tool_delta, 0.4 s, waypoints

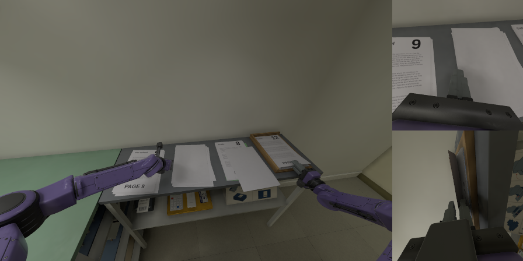R 567 604 495, -15 7 99, 2 100 -7, 13. L -151 580 485, 17 72 67, 97 0 -25, 0. Base. Camera 1511, 0 59 81, 100 0 0

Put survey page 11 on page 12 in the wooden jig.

R499503458 L500500500 B500500500
